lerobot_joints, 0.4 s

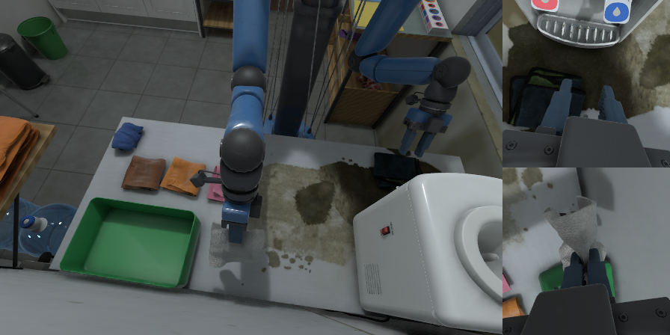R joints -6 38 83 -3 -94 -84, 723 -154 1006, 46 0 -89, 89 -1 46, 10. L joints 29 -15 142 15 -98 -23, 390 322 950, 53 0 -85, 0 -100 0, 36. Torso joints 673. Base. Camera 823 -116 1540, -45 -5 -89, -15 99 2
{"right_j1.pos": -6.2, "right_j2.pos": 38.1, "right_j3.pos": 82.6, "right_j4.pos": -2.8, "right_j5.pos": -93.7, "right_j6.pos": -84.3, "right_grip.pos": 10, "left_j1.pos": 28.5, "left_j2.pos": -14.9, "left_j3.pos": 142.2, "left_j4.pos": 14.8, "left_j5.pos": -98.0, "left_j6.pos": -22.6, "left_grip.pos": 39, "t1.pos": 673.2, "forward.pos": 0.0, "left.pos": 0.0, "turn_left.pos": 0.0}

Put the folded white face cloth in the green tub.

{"right_j1.pos": -6.1, "right_j2.pos": 38.1, "right_j3.pos": 82.5, "right_j4.pos": -2.6, "right_j5.pos": -93.7, "right_j6.pos": -84.4, "right_grip.pos": 7, "left_j1.pos": 28.2, "left_j2.pos": -14.9, "left_j3.pos": 142.3, "left_j4.pos": 14.6, "left_j5.pos": -98.0, "left_j6.pos": -22.4, "left_grip.pos": 39, "t1.pos": 673.2, "forward.pos": 5.9, "left.pos": -70.3, "turn_left.pos": 0.0}
